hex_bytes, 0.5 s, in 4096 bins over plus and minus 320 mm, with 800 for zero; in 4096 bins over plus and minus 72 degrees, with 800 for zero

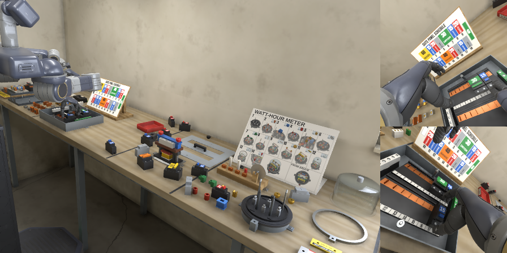R -680 587 1649, -1 100 2, 64 -1 77, 80, tips 15 -1 124, 24 94 126, 7 94 126, -10 39 62, -22 40 56. L -702 464 1794, 0 100 0, -62 0 -79, 80, tips 15 1 124, 24 -94 126, 6 -94 126, -10 -40 66, -22 -39 60. Base. Camera 658, 3 34 94, 100 -9 0

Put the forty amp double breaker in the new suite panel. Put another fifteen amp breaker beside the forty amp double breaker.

7BB7FD70F8038007E22868008008008008008008008008008008068028037FF80E80B7FF8008008008002AC800800800800800800800800800800800800800800800800800800
